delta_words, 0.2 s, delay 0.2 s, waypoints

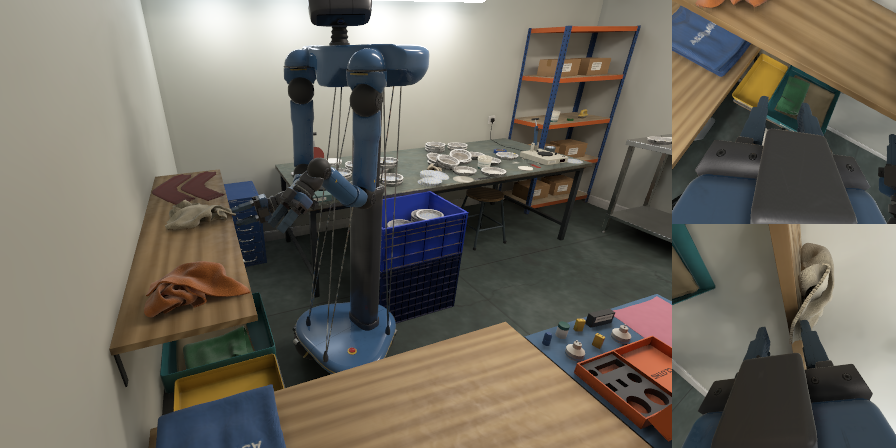R -379 567 1248, -92 18 -34, -17 -98 -6, 46. L -191 499 1029, -59 64 -49, -64 0 77, 44. Base. Camera 1676, -1 44 90, 100 2 0

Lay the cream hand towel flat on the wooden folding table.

R left 2 up 8 near 1 tipaway 0 close 13 L right 0 tipaway 0 B500500500
